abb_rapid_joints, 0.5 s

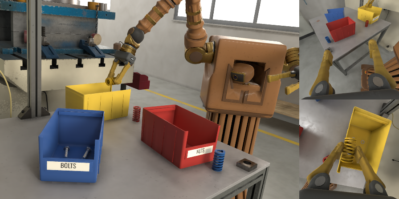R joints 153 9 -62 125 87 -28 88, 298 -588 172, 38 -32 -87, -67 -75 -1, 29. L joints 142 42 33 128 54 -19 59, 398 40 243, 18 -91 -38, -96 -25 15, 100. Torso joints 260. Camera 1493 -418 432, -96 -1 -27, -4 99 10
T_ROB_R: MoveAbsJ [152.7,8.8,-62.4,125.1,86.9,-27.9,88.4], vmax, fine, tool0;
T_ROB_R: g_MoveTo 28.6;
T_ROB_L: MoveAbsJ [141.7,41.5,33.2,128.4,53.6,-18.6,58.9], vmax, fine, tool0;
T_ROB_L: g_MoveTo 100.0;
Set_torso [260.0];

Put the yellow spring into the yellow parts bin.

T_ROB_R: MoveAbsJ [142.5,28.8,-57.9,105.0,90.8,-26.0,83.2], vmax, fine, tool0;
T_ROB_R: g_MoveTo 0.0;
T_ROB_L: MoveAbsJ [141.9,41.4,33.1,128.4,53.5,-18.7,59.0], vmax, fine, tool0;
